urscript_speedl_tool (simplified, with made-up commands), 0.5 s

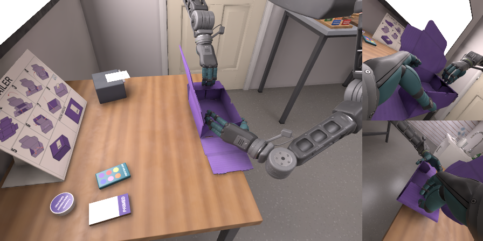R 120 460 719, 1 100 -3, 16 -3 -99, 13, tips 16 41 120, 22 71 124, 4 68 124, -12 68 121. L 163 478 522, -16 19 97, 95 30 9, 96, tips 16 18 120, 21 -111 121, 7 -113 122, -4 -112 119. Base. Camera 1275, 2 69 72, 100 -2 0

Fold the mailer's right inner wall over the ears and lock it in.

right: speedl(in_tool([0.000, -0.001, 0.030, 0.00, 0.00, 0.00]), a=5)
right: rq_move(199)
right: set_thumb([0.000, 0.000, 0.000])
right: set_index([-0.001, 0.003, 0.002])
right: set_middle([0.000, 0.000, 0.000])
right: set_ring([0.000, 0.000, 0.000])
left: speedl(in_tool([0.000, 0.000, 0.000, 0.00, 0.00, 0.00]), a=5)
left: rq_move(0)
left: set_thumb([0.000, 0.000, 0.000])
left: set_index([0.000, 0.000, 0.000])
left: set_middle([0.000, 0.000, 0.000])
left: set_ring([0.000, 0.000, 0.000])
set_base([0.000, 0.000, 0.000])
